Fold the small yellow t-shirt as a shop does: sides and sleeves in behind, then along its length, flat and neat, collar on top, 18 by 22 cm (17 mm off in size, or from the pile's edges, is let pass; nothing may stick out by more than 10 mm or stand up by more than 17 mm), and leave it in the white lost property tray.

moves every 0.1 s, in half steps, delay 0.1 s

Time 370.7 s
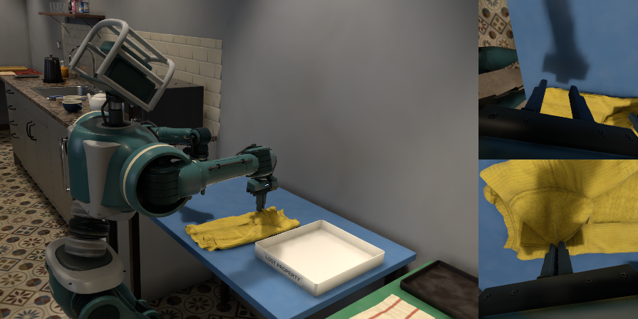C518 R527671610501600507421505439003e516597534 L467653603496600497592505539040e409613648

hold
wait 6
R497504503 L499500499500506500500
R496510504 L500500497500512500500
R494514506 L501500499499516499500
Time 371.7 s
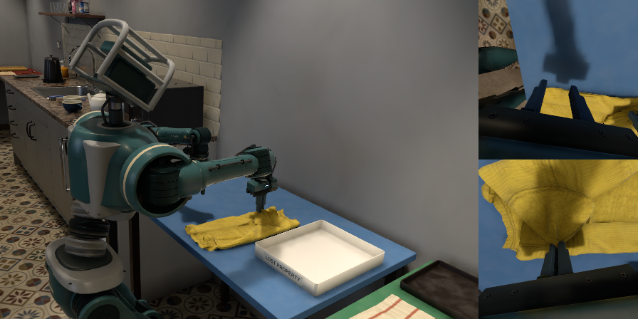C518 R527672610501600507421505439003e515598534 L467653602496600497592505538040e409612648

R496514507 L503500497499520499500
R497514506 L503500497499522499500
R497510503 L503500497501522499500
R499506501 L501500499501518499500
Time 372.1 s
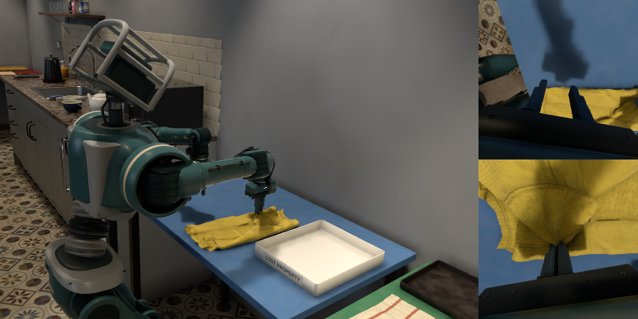C518 R526675612500600507421505439003e514600536 L467653602496600497597504525040e410612648

R499504501 L500500500500512497500
L500500500499508499500
R501502501500500500510 L500500500500506500500
R503502503500500500506 L501500499501506499500
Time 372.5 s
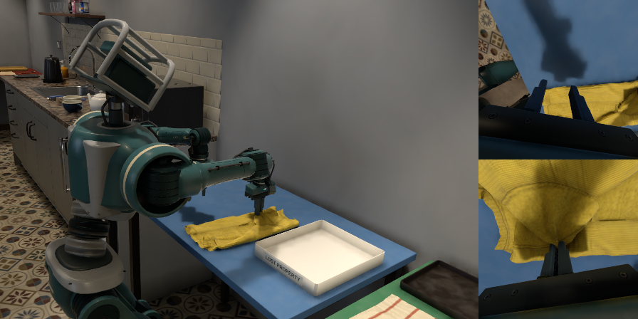C518 R526676612501600507421505439003e514601536 L467653602498600498599503515040e409612648

R504502504500500500508 L501500499503510497500
R506500503 L503500497503514497500
R507498504500500500510 L504500499501516496500
R507496504 L506500497500518497500
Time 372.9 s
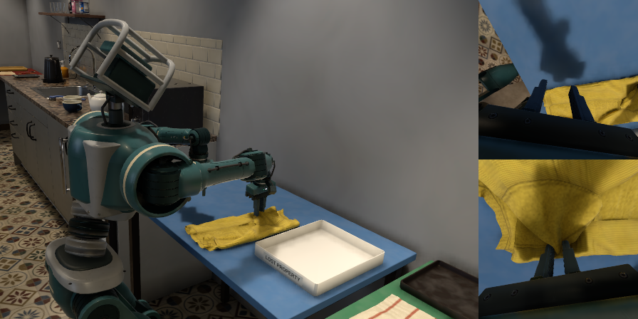C518 R526676613501600507421505439016e513602537 L468653601499600499600501508040e410612648

R506492506500500500506 L504500496501520499500
R504486504 L506500494500522500500
R506476500499502499505 L507500493500526500500
R507468493 L509500492500528500500
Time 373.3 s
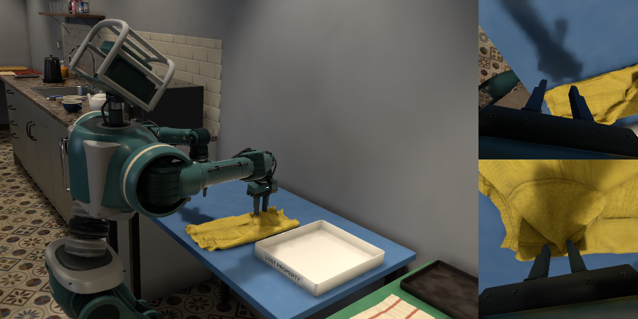C518 R528675613500600507421505439029e512602538 L469653601500600500600500494040e411612647

R510462487497502500505 L511500489500528500500
R516460482 L513500487500530500500
R519464476497502500506 L516500485500530500500
R522472468496502501500 L521500479500530500500
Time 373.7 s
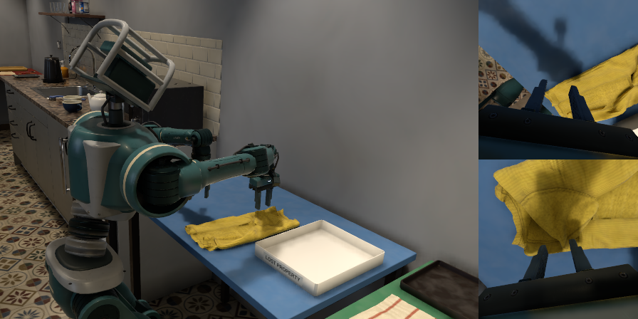C518 R530667611501600506420504440040e514597536 L471653598500600500596500473040e414612646

R527478462496502501506e522476473 L529502472500532500500
R532484455496502501500 L536506465500532500500
R535488450497502500506 L540508461500530500500
R535492447496502501500 L544508457500530500500
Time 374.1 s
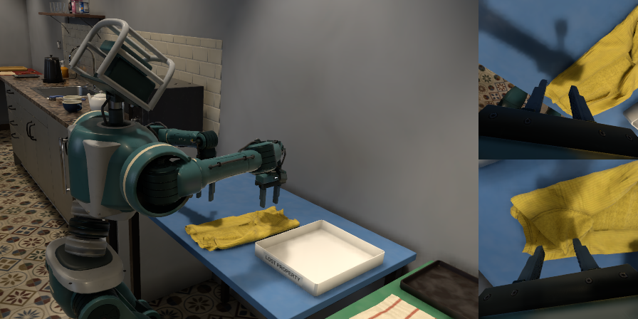C518 R535662604501600503420502441052e519592530 L477654593500600500588500452040e422612643

R536492451496502501503 L546508455500530500500
R529496458 L543510455499530499500
R523500466497500500500 L542510460499530499500
R519504473 L540510461500528500500
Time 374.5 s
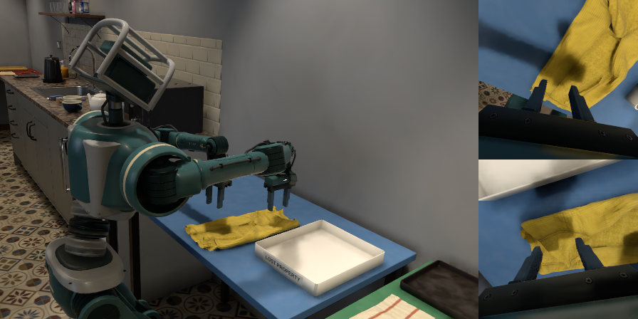C518 R542661594500600501419500442061e524591521 L486656584500600500575500434040e433612636

R517508475e509494483 L540512461500526500500
R514512478500502500500 L537514464500524500500
R513510482500502500503 L534512467499522499500
R509512486500502500500 L532512469499520499500
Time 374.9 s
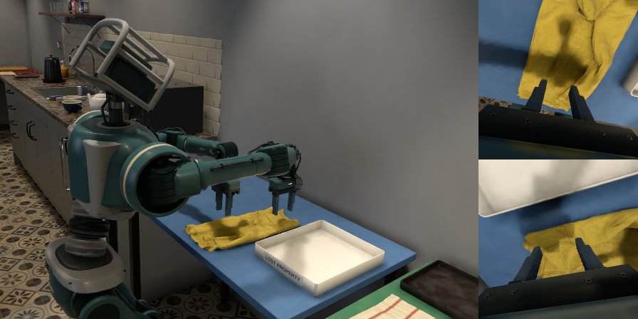C518 R546662588500600500419500442061e526590517 L494658576499600500561501421040e441612629

R509512489 L527510473500518500500
R507512490 L523510478500514500500
R504510493 L520508480500512500500
R501508496 L514506486499508499500
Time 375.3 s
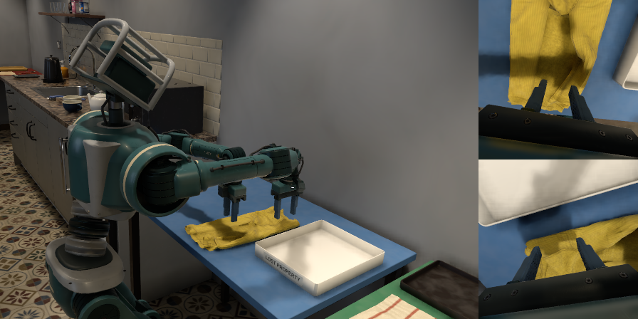C518 R548664586500600500418500443064e527591515 L500660570500600500550500414040e446613623

R501504499 L509504492
R501502499 L503502497500502500500
hold
hold
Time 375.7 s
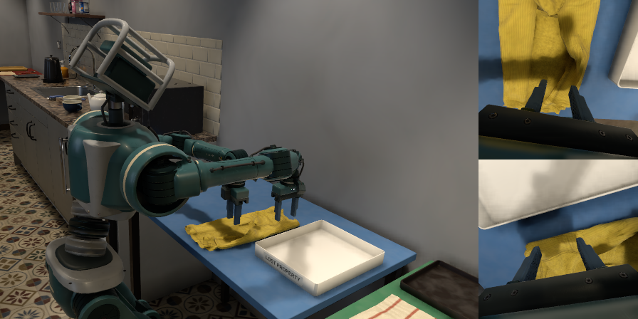C518 R548666585500600500418500443064e528592515 L502661568500600500547500412040e448613621

hold
R500502500 L503502500
R501506501 L507506499
R501514501 L510512496
R501518501 L513518496
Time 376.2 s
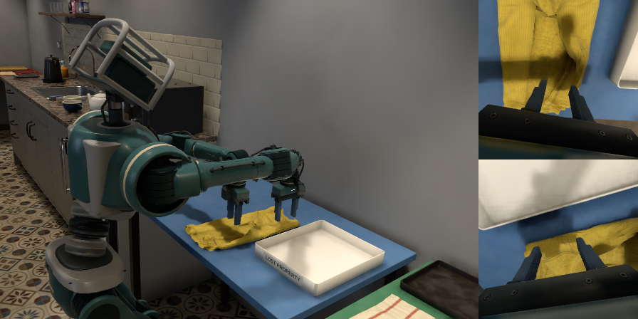C518 R548666585500600500418500443064e528592515 L502662568500600500547500412040e448613620

R501520501 L513522496
R501522501500498500500 L513524496
R500524500 L513528496
R500526500500498500500 L511532497
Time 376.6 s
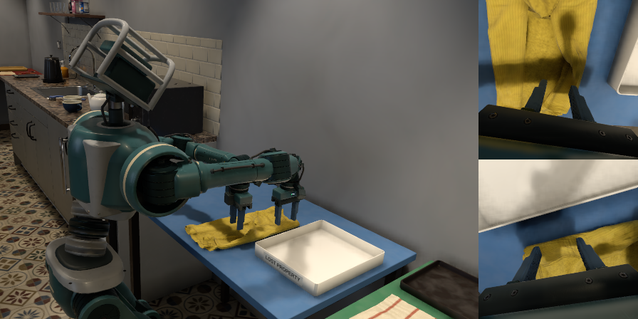C518 R548670585500600500418500442064e527595516 L505666567499600500547500412040e450615618

R499526501 L509532497
R499522504 L506528497
R499516504 L504526499
R497516503 L501524499
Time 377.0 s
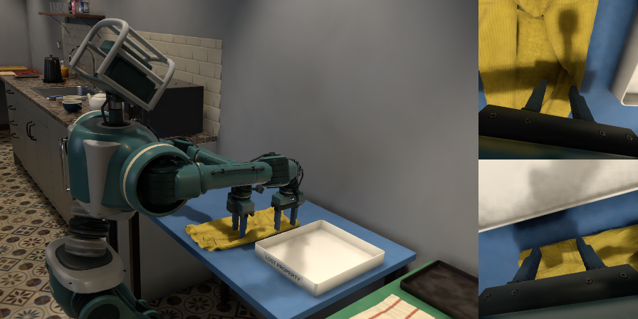C518 R548675586500600500419500441064e527598517 L507672566499600500547500412040e450617616

R497512503 L500518500
R497508503 L500512500
hold
hold
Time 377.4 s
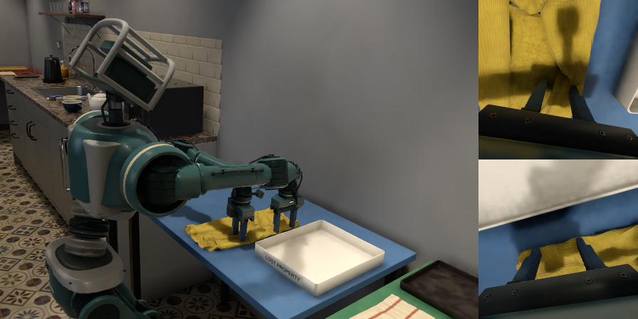C518 R548678586500600500419500442064e526600518 L507676566500600500547500412040e450619615

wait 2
R500502500
R500508500
R500512500
R500514500
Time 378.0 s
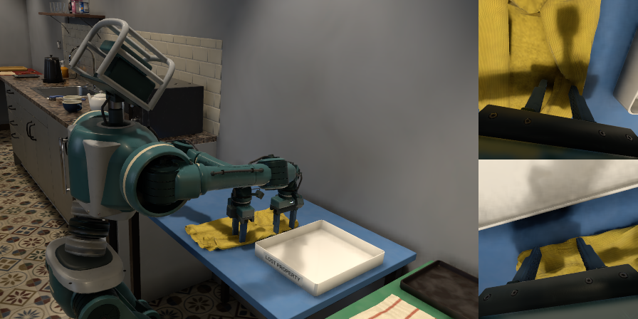C518 R548679586500600500419500442064e526600518 L507676566500600500547500412040e450619615

R500514500
R500514500 L501502501
hold
hold
hold
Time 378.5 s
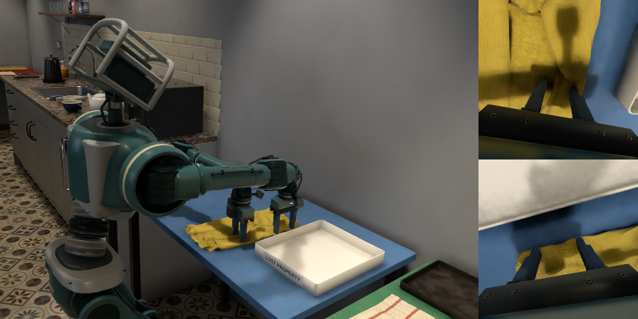C518 R548679586500600500419500442064e526600518 L507676566500600500547500412040e450619615

hold
L503500497500500500491
L506500494500500500483
L506500492
L504502493500500500487
L504502493
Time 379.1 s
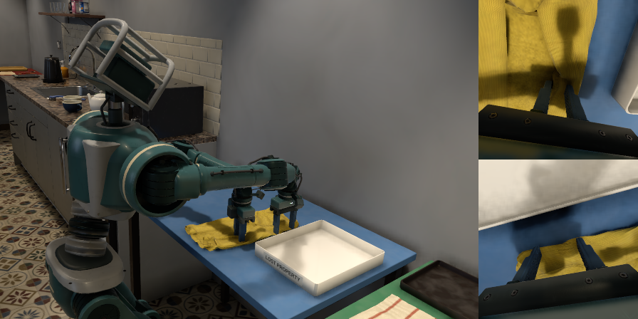C518 R548679586500600500419500442064e526601518 L508676565500600500547500412023e451619614

L504502493500500500493
L506500492
L506500494500500500495
L506500494
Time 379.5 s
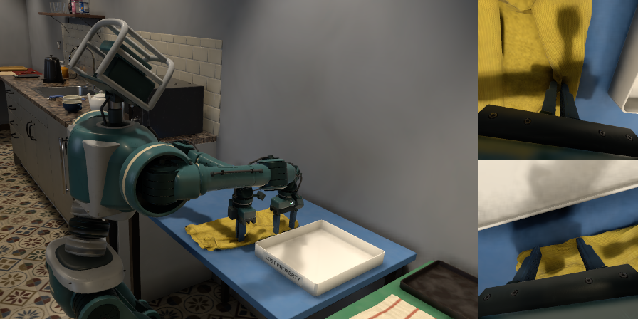C518 R548679586500600500419500442064e526601518 L509676563500600500547500412008e451619613

L506500494
hold
L501502499
hold
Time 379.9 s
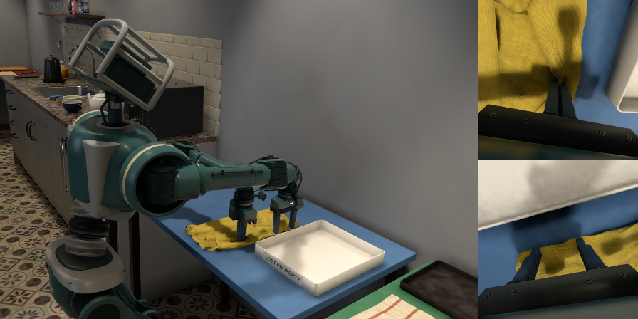C518 R548679586500600500419500442064e526601518 L509676562500600500547500412002e452619611

hold
hold
hold
hold
L503502500
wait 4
L501498501
L500492503
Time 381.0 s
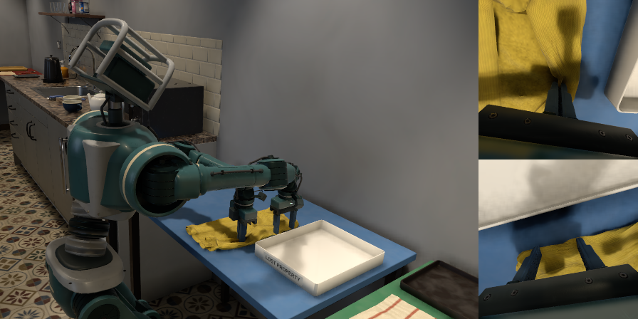C518 R548679586500600500419500442064e526601518 L509676562500600500547500412002e452619611

L498484507
L497480511
L494480517
L491484520500498500500
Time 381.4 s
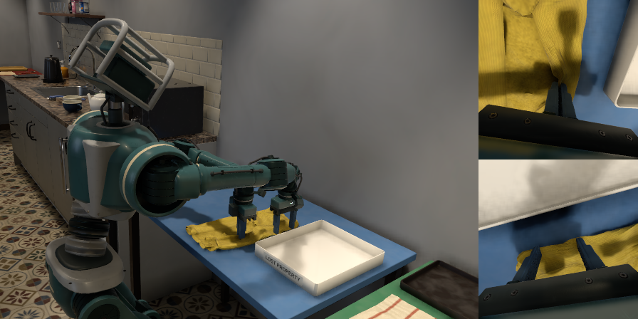C518 R548679586500600500419500442064e526601518 L509673564500600500547500412002e452618613

L493490515
L497494511500498500500
hold
L500500503
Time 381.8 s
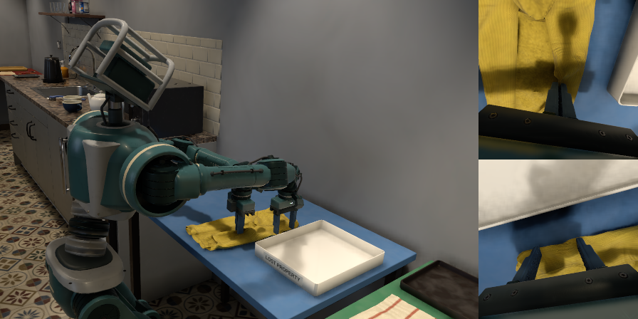C518 R548679586500600500419500442064e526601518 L507671567501600500548500412002e450617616

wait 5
L500502503
L499502504
L496502507499498501500
L493502510
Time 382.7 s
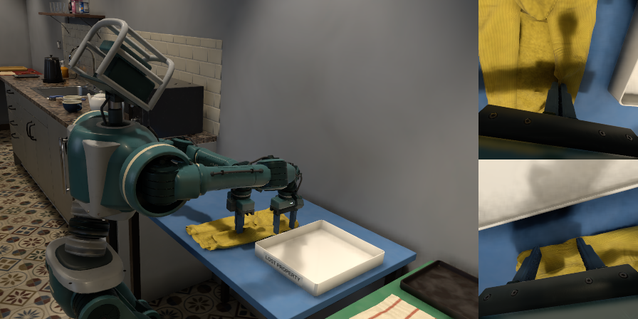C518 R548679586500600500419500442064e526600518 L507671567501600500548500412002e450617617

L491502514500498500500
L490504515500498500500
L490508515
L488510517500498500500
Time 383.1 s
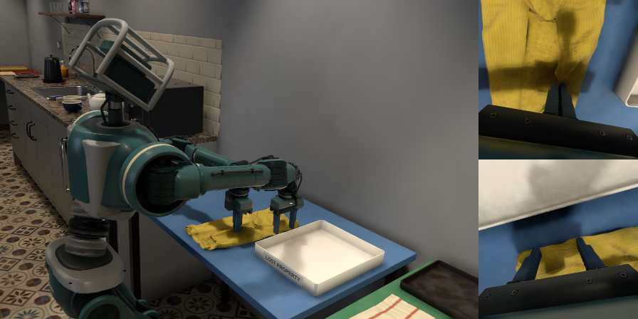C518 R548679586500600500419500442064e526601518 L505671569501600500549500413002e448617619

L490512513501496501500
L493512510
L496510507
L497506506
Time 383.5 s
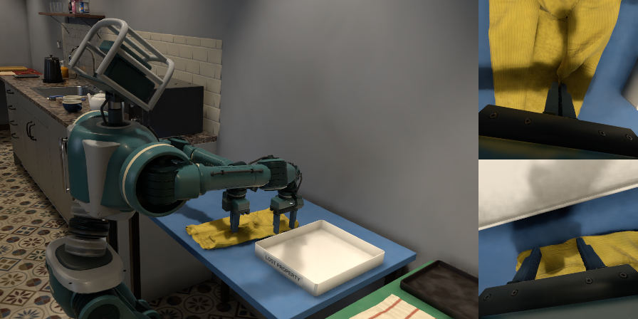C518 R548679586500600500419500442064e526601518 L503673572500600500551500414002e446618621

hold
hold
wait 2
L501504501
L501506501
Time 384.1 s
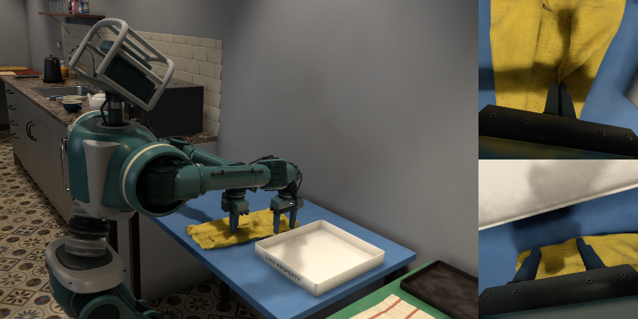C518 R548679586500600500419500442064e526601518 L502674572500600500551500414002e446618622

L499510501
L497512506500500500518
L494510511
L491506517500500500526
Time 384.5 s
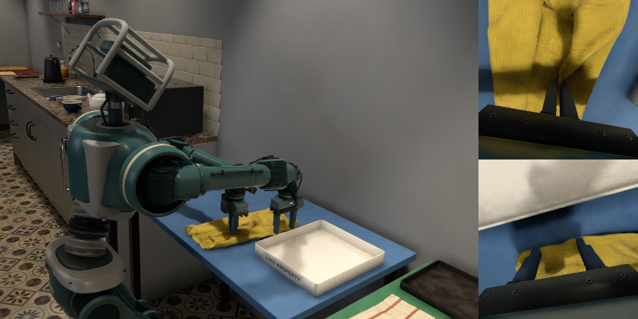C518 R548679586500600500419500442064e526601518 L502675573500600500551500414011e445619622

L490500518
L490492518
L491482511500498500500
L491474506
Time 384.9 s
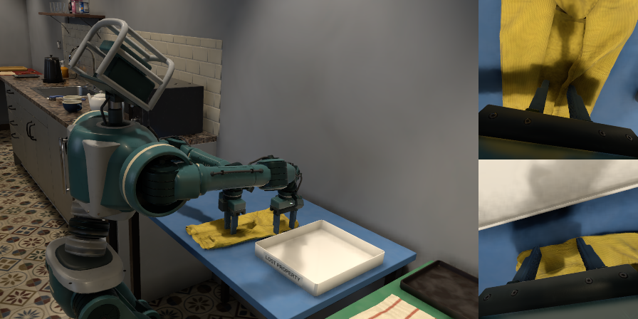C518 R548679586500600500419500442064e526600518 L500675576500600501551500414033e443619625

L492468497
L490468496499498501500
L487474496
L485478496500496500500
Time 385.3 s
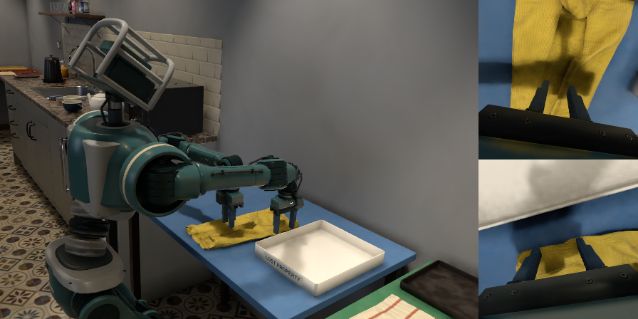C518 R548679586500600500419500442064e526600518 L497668576500600500552500415033e442616627

L482478493
L480480491
L479482490499498501500
L476484490
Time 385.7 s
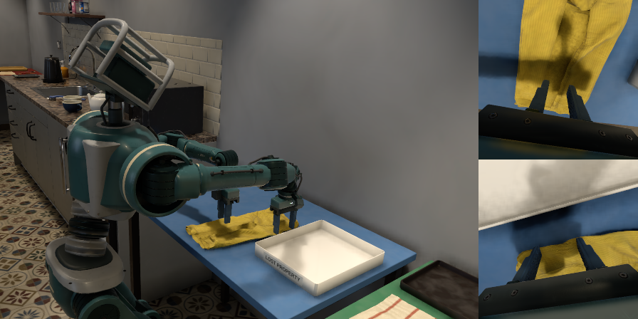C518 R548679586500600500419500442064e526601518 L493664574500600500554500416033e441615628

L477486491500498500500
L479490490
L479492490
L479492490499498501500
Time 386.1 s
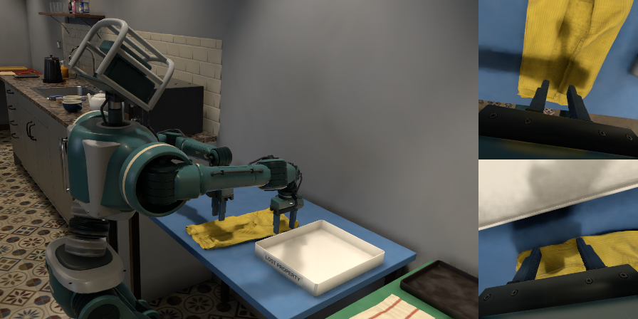C518 R548679586500600500419500442064e526601518 L488661572501600500555500416033e440614630

L482494490
L486496491
L492498494
L494500497
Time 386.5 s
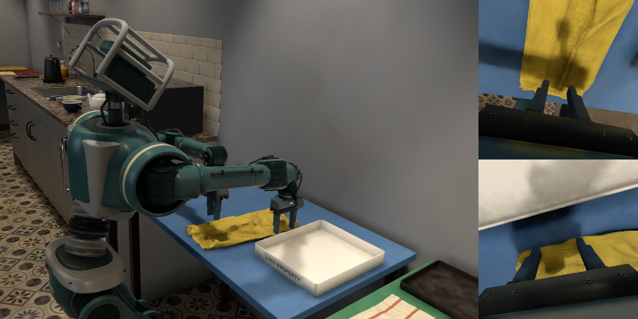C518 R548679586500600500419500442064e526601518 L485659570500600500555500417033e439614630

hold
hold
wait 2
L506502500501500499500
L510502499
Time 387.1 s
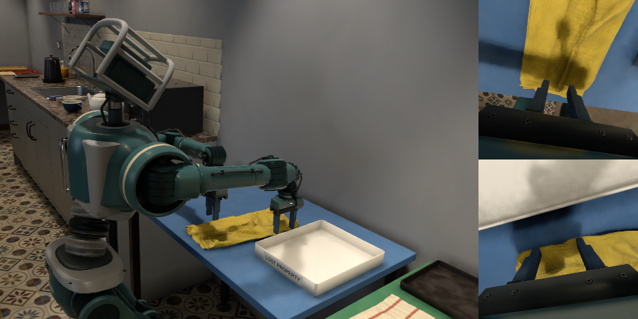C518 R548679586500600500419500442064e526601518 L484659570500600500555500417033e439614630

L518504496501500499500
L527508493503502497496
L534512492504502496500
L537514492504502496493
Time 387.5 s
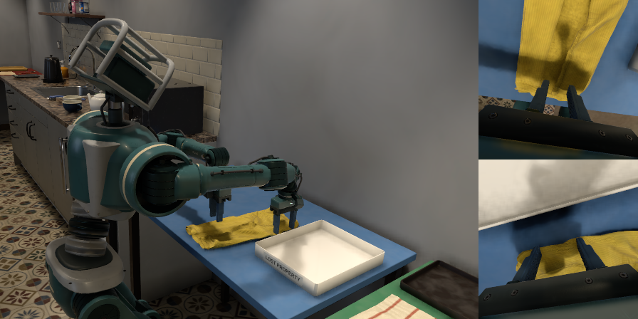C518 R548679586500600500419500442064e526601518 L488661569502600502555500416029e441614628

L540516492504502493500
L544520491504504493500
L545522492506504492500
L545526492506502492500
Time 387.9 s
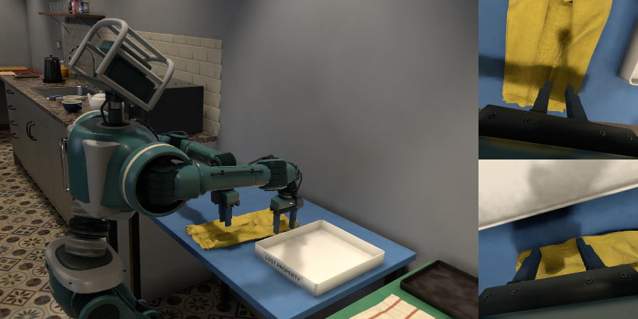C518 R548679586500600500419500442064e526600518 L496664567506600505553501415026e445614624

L545528492506502492500
L547530494506502494497
L537530495506502494500
L524530496504502493500
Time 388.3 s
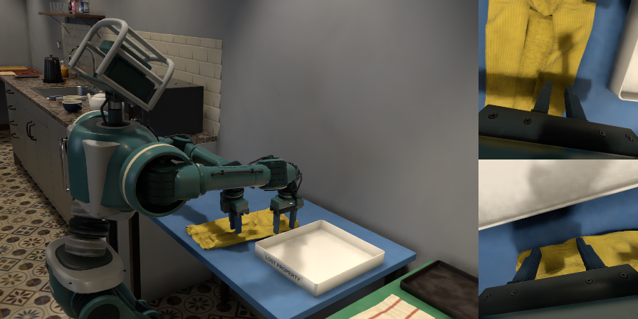C518 R548679586500600500419500442064e526600518 L506670565511599509552502415023e450615618

L513530499
L507528499
L503522500
L500514500
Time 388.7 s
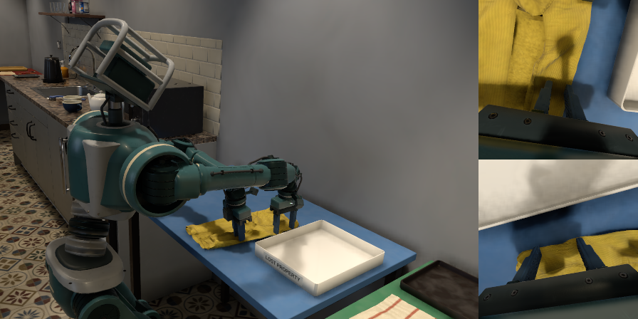C518 R548679586500600500419500442064e526600518 L508675564514598511551502414023e451617615

L501508501
hold
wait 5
L501504501
hold
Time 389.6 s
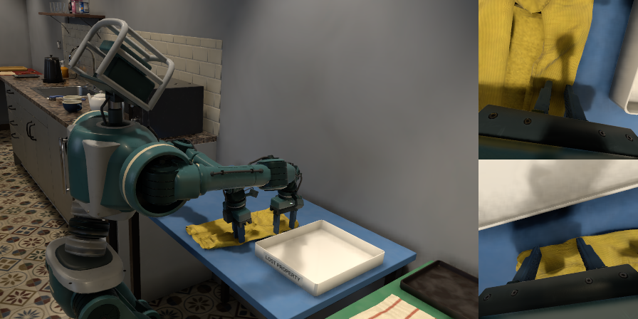C518 R548679586500600500419500442064e526601518 L508677564514598511551502414023e450618615

hold
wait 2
L496502499
L489502494
L483504491
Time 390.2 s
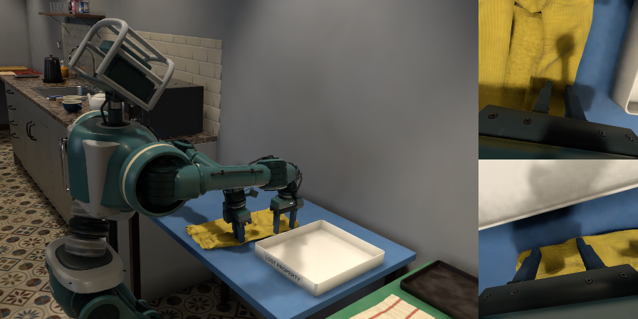C518 R548679586500600500419500442064e526601518 L508677564514598511551502414023e450618615

L483506491
L482506490
L480506488
L480506488
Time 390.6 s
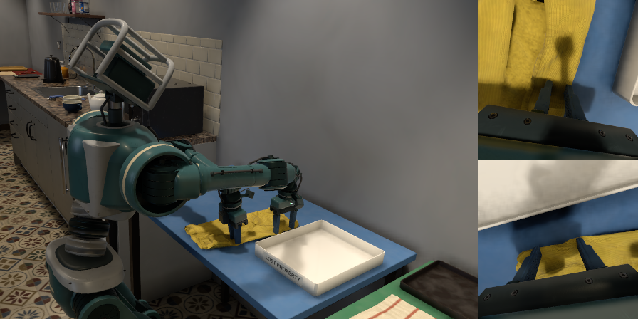C518 R548679586500600500419500442064e526600518 L504677562515598511551502414023e450619616

L480506488500502503500
L480506488
L478508488
L483508491
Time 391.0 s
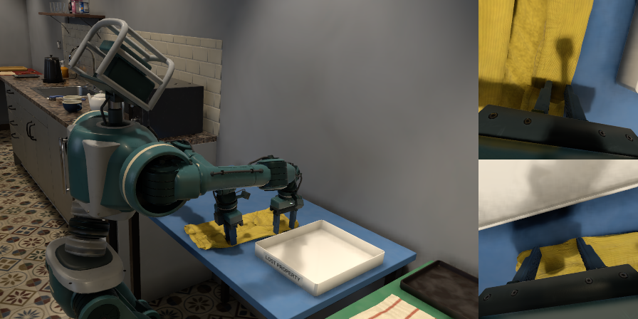C518 R548679586500600500419500442064e526601518 L501677560514598511551502414023e449620616

L489506494
hold
hold
hold
